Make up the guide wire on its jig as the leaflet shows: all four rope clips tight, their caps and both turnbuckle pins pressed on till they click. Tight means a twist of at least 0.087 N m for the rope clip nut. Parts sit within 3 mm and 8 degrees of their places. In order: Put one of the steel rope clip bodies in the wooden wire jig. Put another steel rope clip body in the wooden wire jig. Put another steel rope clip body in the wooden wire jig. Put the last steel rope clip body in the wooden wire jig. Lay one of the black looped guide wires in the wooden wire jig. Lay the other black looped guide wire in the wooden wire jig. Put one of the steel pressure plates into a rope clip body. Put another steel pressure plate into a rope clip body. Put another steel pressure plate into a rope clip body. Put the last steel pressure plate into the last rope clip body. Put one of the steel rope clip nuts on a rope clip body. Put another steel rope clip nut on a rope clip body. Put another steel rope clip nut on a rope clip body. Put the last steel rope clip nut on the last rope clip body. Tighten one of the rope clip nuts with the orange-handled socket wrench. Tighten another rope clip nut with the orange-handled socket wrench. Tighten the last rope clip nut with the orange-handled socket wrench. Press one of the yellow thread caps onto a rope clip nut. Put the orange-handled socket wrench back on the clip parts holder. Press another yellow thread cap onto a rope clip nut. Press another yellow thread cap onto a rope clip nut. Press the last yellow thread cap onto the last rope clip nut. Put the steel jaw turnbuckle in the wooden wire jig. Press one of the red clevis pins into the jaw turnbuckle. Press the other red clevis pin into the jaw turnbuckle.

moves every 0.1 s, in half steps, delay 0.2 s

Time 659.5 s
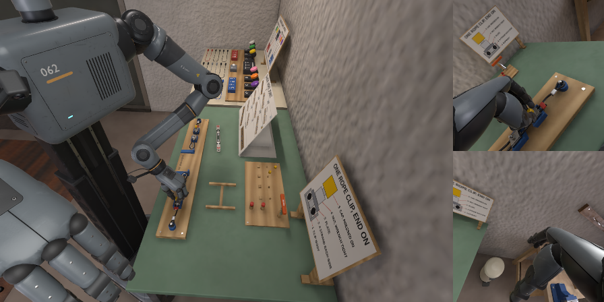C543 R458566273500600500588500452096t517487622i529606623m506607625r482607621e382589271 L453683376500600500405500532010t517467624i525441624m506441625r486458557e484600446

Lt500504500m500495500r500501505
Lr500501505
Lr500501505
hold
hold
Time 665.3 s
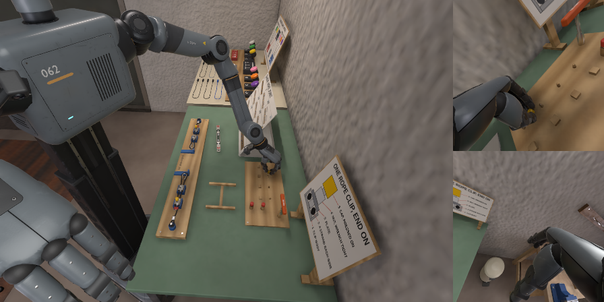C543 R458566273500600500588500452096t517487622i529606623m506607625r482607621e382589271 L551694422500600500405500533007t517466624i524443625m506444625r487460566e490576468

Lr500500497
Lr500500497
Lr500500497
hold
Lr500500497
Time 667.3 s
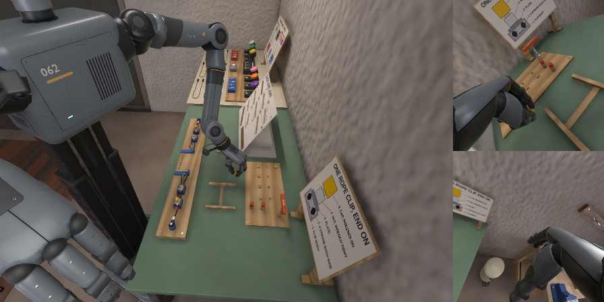C543 R458567273500600500588500452096t517487622i529606623m506607625r482607621e382589271 L506683408500600500405500532004t517463623i524443624m506444625r486457556e488568475

L398490469
L398490469
L402488470e495548479
L405490472e494550474
L416492474e491550474
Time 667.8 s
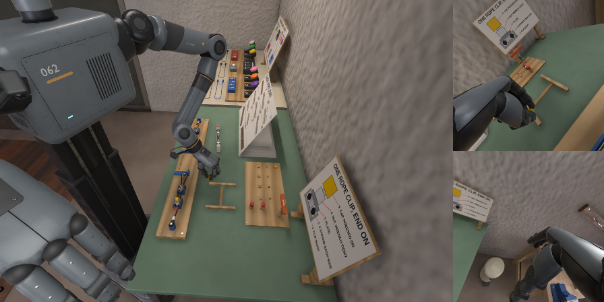C543 R458566273500600500588500452096t517487622i529606623m506607625r482607621e382589271 L478680400500600500405500532004t517463623i524443624m506444625r486457556e487579471

L426494477
L439498480
L450500485
L465506491
L480512494
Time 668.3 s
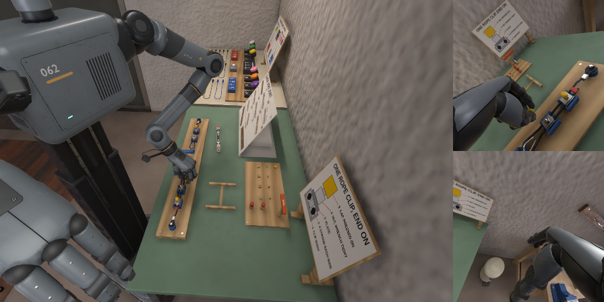C543 R458566273500600500588500452096t517487622i529606623m506607625r482607621e382589271 L458678394500600500405500532004t517463623i524443624m506444625r486457556e483591465

L492510497
hold
hold
hold
hold
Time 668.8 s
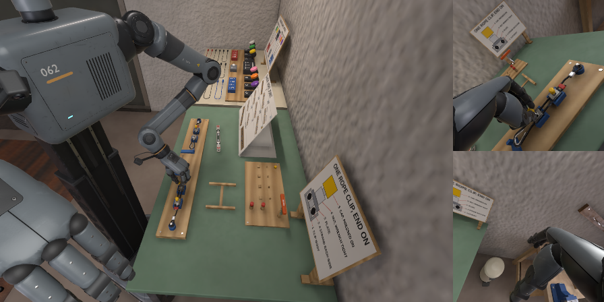C543 R458566273500600500588500452096t517487622i529606623m506607625r482607621e382589271 L454679393500600500405500532004t517463623i524443624m506444625r486457556e482594464

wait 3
L500502500
L500504500
L498504499
L500504500
hold
L500502500
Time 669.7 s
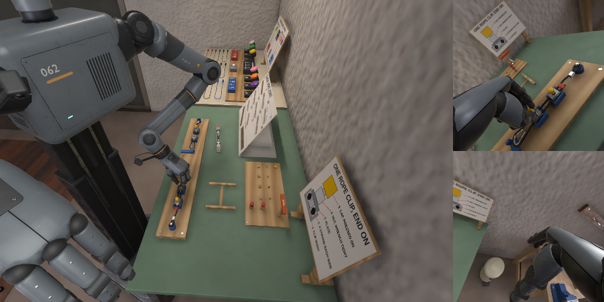C543 R458566273500600500588500452096t517487622i529606623m506607625r482607621e382589271 L454680393500600500405500533004t517463623i524443624m506444625r486457556e481594464

L500502500
L500502500
L500502500
L500504500
L500508500
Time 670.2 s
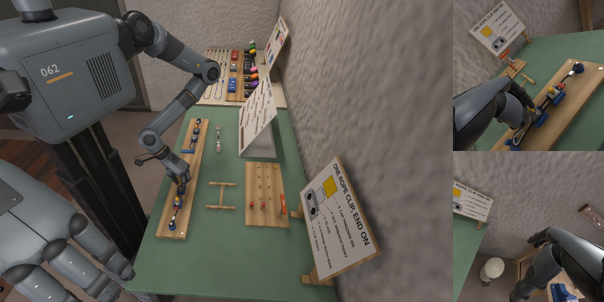C543 R458566273500600500588500452096t517487622i529606623m506607625r482607621e382589271 L454681393500600500405500532004t517463623i524443624m506444625r486457556e481594464

Le504500493
hold
hold
L500502500t500487496i500506498m500507497
L500504500t501483494i499508497m500509496
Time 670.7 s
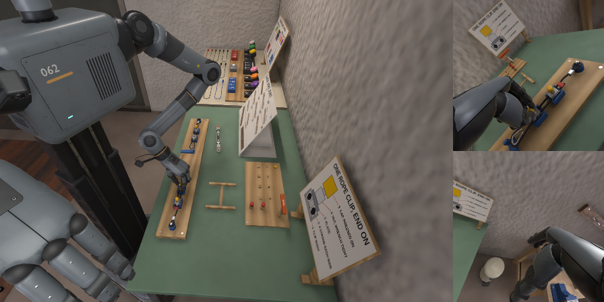C543 R458566273500600500588500452096t517487622i529606623m506607625r482607621e382589271 L454682393500600500405500532004t517463623i524443624m506444625r486457556e482594463

L500506500t501482494
L500508500
L500510500i499508497
L500510500
hold
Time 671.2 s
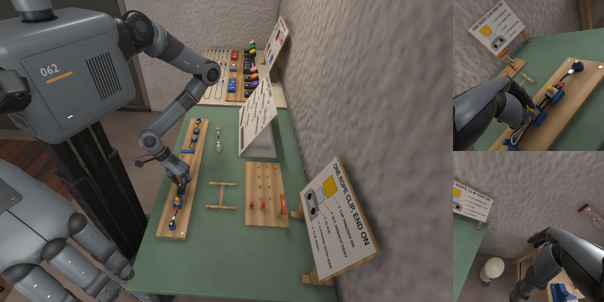C543 R458566274500600500588500452096t517487622i529606623m506607625r482607621e382589271 L454683393500600500405500532003t516463623i524443624m506444625r486457556e482595463

hold
L500500500
hold
hold
hold
L500500500
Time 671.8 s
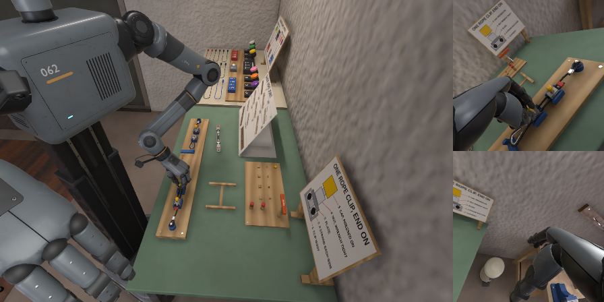C543 R458566273500600500588500452096t517487622i529606623m506607625r482607621e382589271 L454682393500600500405500532003t516463624i524443624m506444625r486457556e481595463

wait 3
L500500500 B500500500
hold
Lt503482493
hold
Lt502486495i499507498m500507497
Lt500495498i500503499m500503498
Lt500501500i500500499m500499500
Lt500501500i500499500m500499500
Lt500501500i500498500m500498500
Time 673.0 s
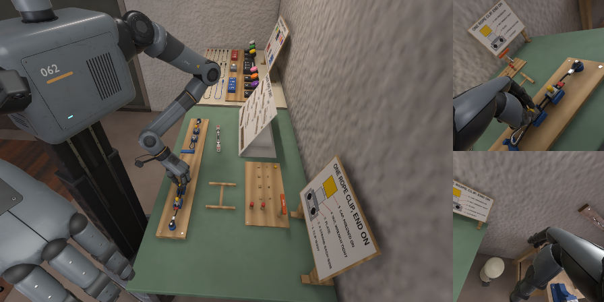C543 R458566273500600500588500452096t517487622i529606623m506607625r482607621e382589271 L454682393500600500405500532005t517464624i524442624m506444625r486457556e481595463

Lt500502500i500497500m500498500
Lt500505500i501495500m500494500r500500501
Lt500508499i501491500m500489499r500501505
Lt500506500i501494501m500492500r500500506
Lm500496500r500501505
Lr500501505
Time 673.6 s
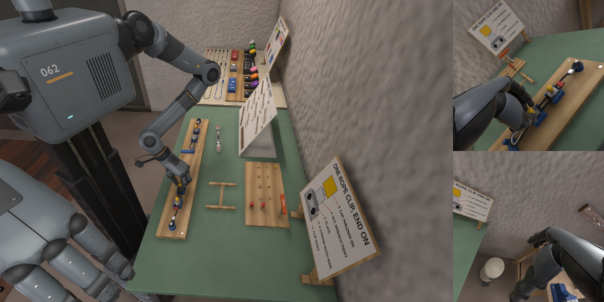C543 R458566273500600500588500452096t517487622i529606623m506607625r482607621e382589271 L454682393500600500405500532016t517469624i525436624m506437625r487458558e481595463

Lm500501500r500501504
Lr500501504
hold
hold
L503484502m500499500
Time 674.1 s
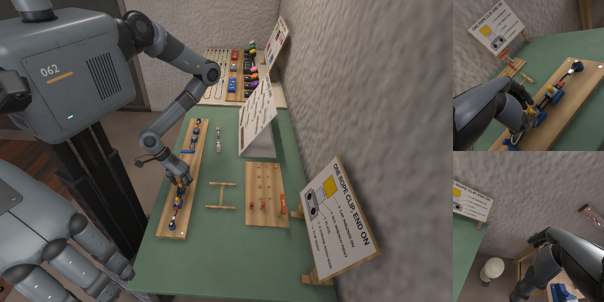C543 R458566273500600500588500452096t517487622i529606623m506607625r482607621e382589271 L454682393500600500405500532024t516473624i525433625m506433625r487460566e481595463

L512470503500498500500
L540468515500494500500
L570476525500490500500e519442532
L590488534500488500500e519434532
L599500536500486500500e513440531
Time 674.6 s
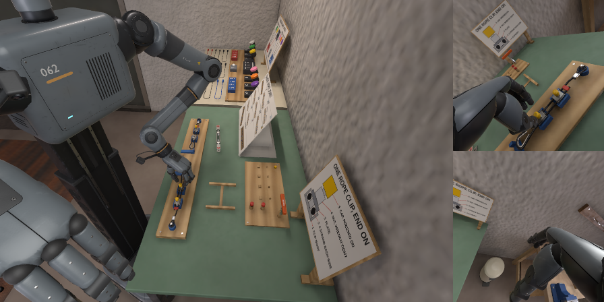C543 R458566273500600500588500452096t517487622i529606623m506607625r482607621e382589271 L460677395500600500405500530024t516473624i525433625m506433625r487460567e484587468

L602506538500486500500e507444529
L602506538500486500500e505448525
L601506537500486500500e502458518
L601506537500486500500e503462514
L601506540500484500500e503466509
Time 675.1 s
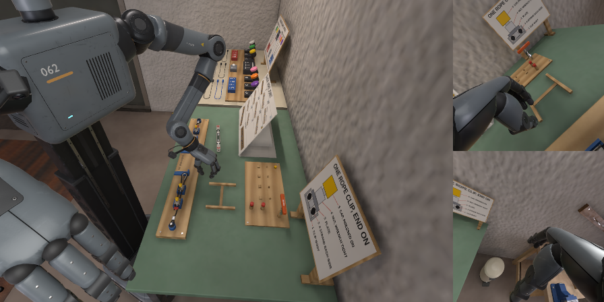C543 R458567273500600500588500452096t517487622i529606623m506607625r482607621e382589271 L486678405499600500402499517024t516473624i525433625m506433625r487460567e486572475

L602506538501484498500
L601506537501486498500
L602506538500486500500
L601506537500486500500
L600506538501486498500e508494491
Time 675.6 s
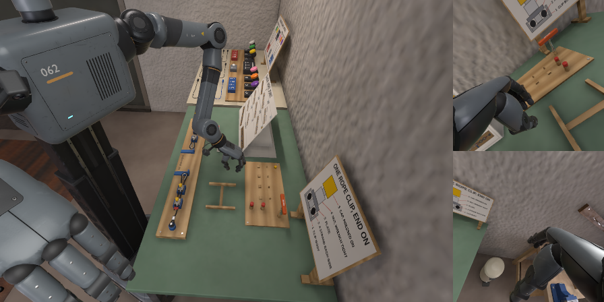C543 R458566273500600500588500452096t517487622i529606623m506607625r482607621e382589271 L514680414499600500400499504024t516473624i525433625m506432625r487460567e487566476

L600506538501484498500e513496485
L601506537498484499500e515498481
L596506533498486499500
L589508533501488498500
L576508530501490498500
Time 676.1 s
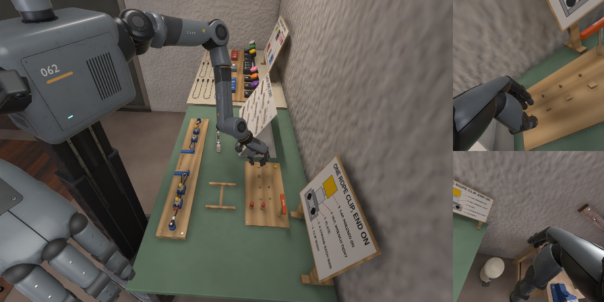C543 R458567273500600500588500452096t517487622i529606623m506607625r482607621e382589271 L541682424499600500401499489024t516473624i525433625m506433625r487460567e490565472

L562508523500492500500
L543508515500494500500
L527510511501496498500
L513508506
hold
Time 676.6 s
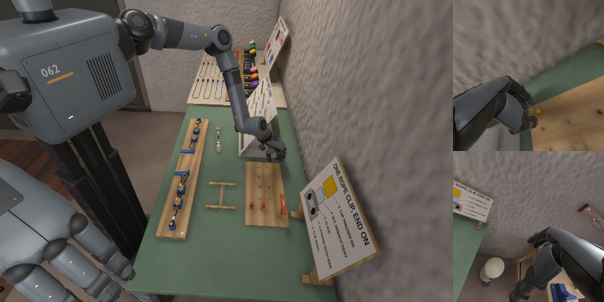C543 R458566273500600500588500452096t517487622i529606623m506607625r482607621e382589271 L558684430499600500402499482024t516473624i525433625m506433625r487460567e492568468

hold
hold
hold
L499508497
L500516493
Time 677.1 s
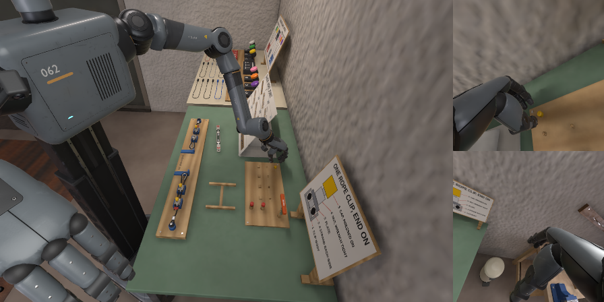C543 R458566273500600500588500452096t517487622i529606623m506607625r482607621e382589271 L559685431500600500402500481024t516473624i525433625m506433625r487460567e492570468

L500518490
L500518493
L501522496
L501526498
L500522500
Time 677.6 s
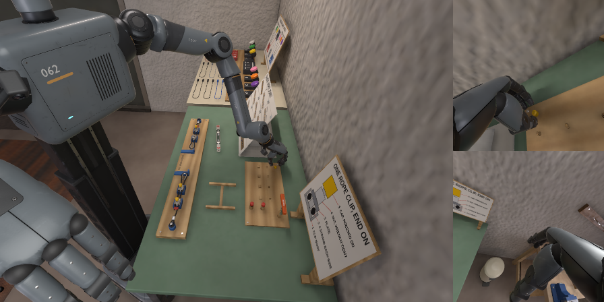C543 R458566273500600500588500452096t517487622i529606623m506607625r482607621e382589271 L560690429499600501402500482024t516473624i525433625m506433625r487460567e492574465

L500516500
L500508500
hold
hold
Lt500497500i500504500m500503500
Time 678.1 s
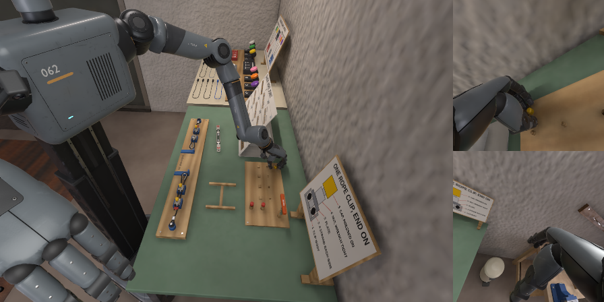C543 R458566273500600500588500452096t517487622i529606623m506607625r482607621e382589271 L560694429500600501402500482024t516473624i525433625m506433625r487460567e492577463

Lt500494500i499506500m500505500
Li499507500m500505500
Lt500495500i499507500m500505500
Lt500495500i499507500m500505500
Lt500495500i499507499m500505500
Lt500495500i499507499m500506500
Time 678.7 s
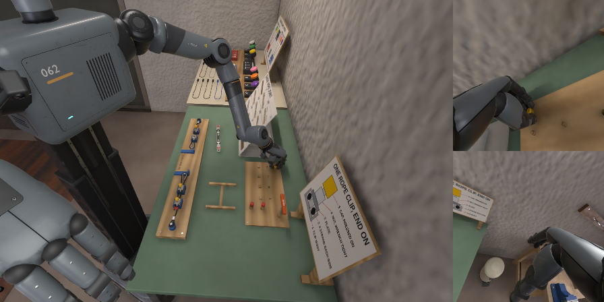C543 R458566273500600500588500452096t517487622i529606623m506607625r482607621e382589271 L560694429500600501402500482010t517467624i525441625m506439625r487460567e492577463

Lt501498499i500503499m500501499
Lt501493497i500503498m500502498r500500499
Lt501488496i500505498m500504497r500500497
Lt501488496m500505498
Lr500500497
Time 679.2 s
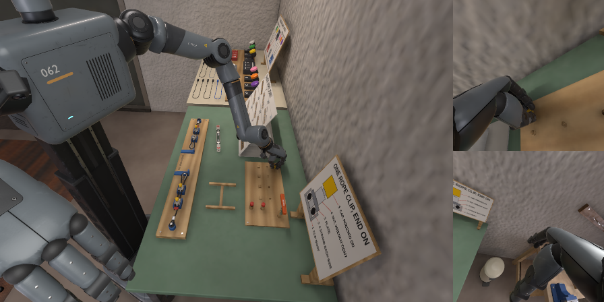C543 R458566273500600500588500452096t517487622i529606623m506607625r482607621e382589271 L560694429500600501402500482004t517464623i524446625m506441624r487460566e492577463

Li500506498r500500497
Lr500500497
Lm500506497r500500497
L500498500e506494494
L497488501r500499497
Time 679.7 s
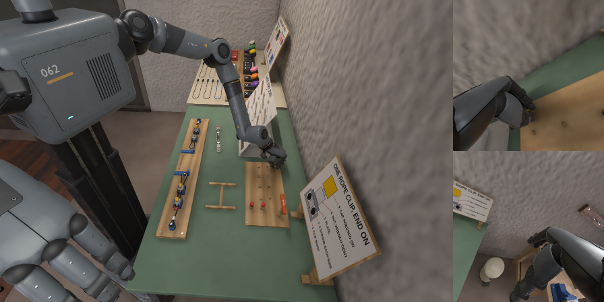C543 R458566273500600500588500452096t517487622i529606623m506607625r482607621e382589271 L560694429500600501402500482003t517463623i524446625m506441625r487460561e492577463

L490478500
L469474503500502500500
L446476505r500499498
L424482509500504500500
L408486510500506500500
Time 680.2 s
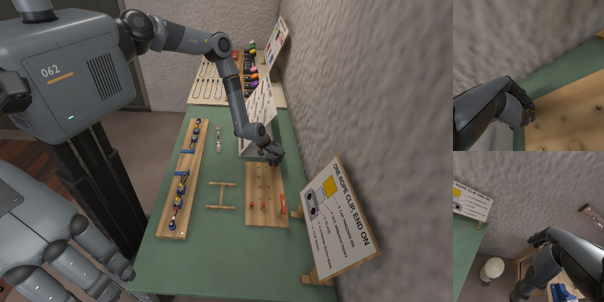C543 R459567273500600500588500452096t517487622i529606623m506607625r482607621e382589271 L553689430500600501402500482003t517463623i524446625m506442624r487459558e491571468

L396490514499506502500e475472544
L393490515499508502500e477472538
L393490519499508502500
L394490525500508500500
L394492532500506500500
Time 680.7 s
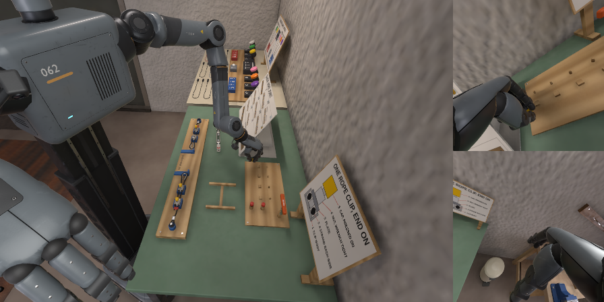C543 R458566273500600500588500452096t517487622i529606623m506607625r482607621e382589271 L526685434500600500401500488003t517463623i524446625m506442624r487458556e484564480

L394492535499506502500
L395490540501508503500e470476530
L398490547502508501500e472474527
L404492553500506500500e472478524
L406492557499506502500
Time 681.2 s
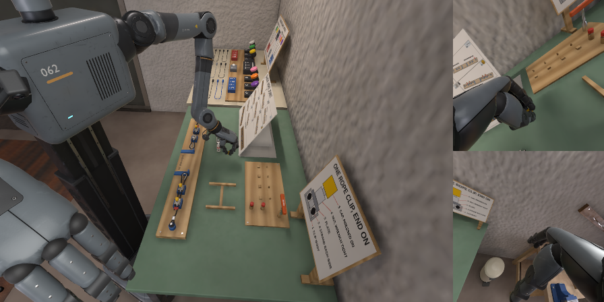C543 R458566273500600500588500452096t517487622i529606623m506607625r482607621e382589271 L499682444500600501400500495003t517463623i524446625m506442624r487458556e476559489

L409490564499508502500
L412490566500508500500
L419490566500506500500
L425492565499506502500
L434494559499506502500
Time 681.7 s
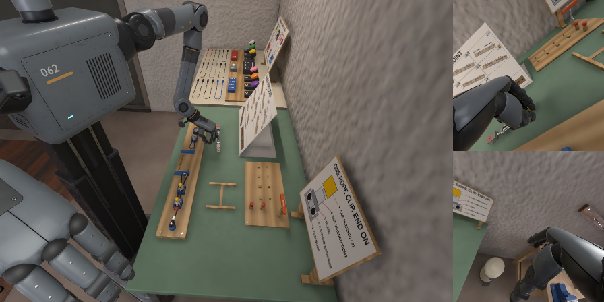C543 R458566274500600500588500452096t517487622i529606623m506607625r482607621e382589271 L475679460500600500400500501003t517463623i524446625m506442624r487458556e468553495

L444496551500504500500
L453498545502504501500
L464502536
L473508525500502500500
L484512513
